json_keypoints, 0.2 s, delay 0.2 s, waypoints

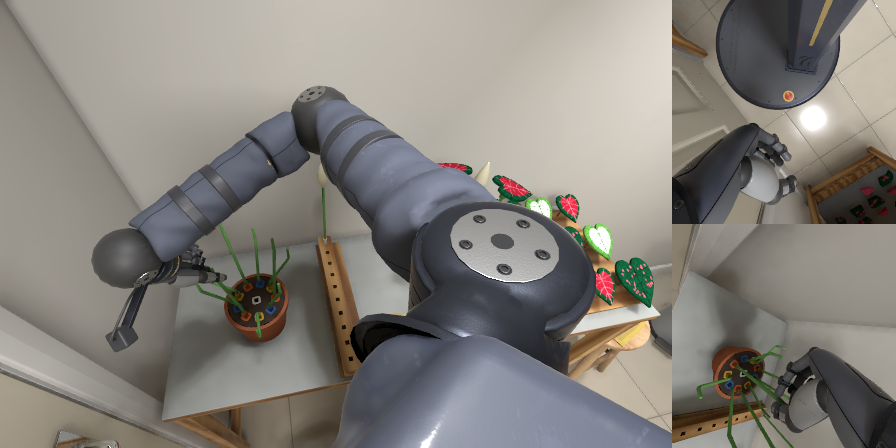R 470 -206 1114, -27 -60 -76, 91 11 -41, 0, tips 14 26 124, 21 43 117, 5 35 96, -9 33 67, -20 34 63. L -96 308 594, -61 52 -59, -40 44 80, 21, tips 15 -29 124, 21 -64 125, 4 -65 125, -12 -65 122, -28 -67 109. Base. Head -56 49. Camera 94 -65 1636, 37 -55 -75, -83 -56 0
{"right": {"points": [502.5, -134.3, 1204.5, 461.3, -207.1, 1117.9, 479.4, -204.9, 1109.7], "thumb": [13.5, 26.1, 123.7], "index": [20.7, 43.4, 117.2], "middle": [5.3, 35.0, 96.5], "ring": [-9.1, 32.9, 66.9], "little": [-19.6, 33.8, 62.7]}, "left": {"points": [-22.3, 245.7, 665.0, -104.0, 317.3, 610.2, -87.6, 299.3, 577.4], "thumb": [14.9, -28.6, 124.4], "index": [20.9, -64.4, 125.4], "middle": [4.1, -64.5, 125.0], "ring": [-12.4, -65.1, 121.7], "little": [-27.7, -67.3, 109.3]}, "base": [0.0, 0.0, 0.000], "head": [-0.978, 0.849]}

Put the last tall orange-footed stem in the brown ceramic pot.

{"right": {"points": [503.1, -132.5, 1198.9, 460.9, -204.4, 1112.0, 479.7, -202.4, 1103.6], "thumb": [13.8, 32.7, 121.8], "index": [21.2, 41.6, 116.6], "middle": [5.3, 34.2, 96.0], "ring": [-9.7, 32.6, 67.0], "little": [-18.6, 34.0, 62.7]}, "left": {"points": [-23.4, 245.2, 664.9, -104.5, 317.6, 610.2, -88.3, 299.4, 577.3], "thumb": [14.8, -28.7, 124.9], "index": [20.9, -64.5, 125.4], "middle": [4.1, -64.8, 125.7], "little": [-27.6, -67.4, 109.2]}}
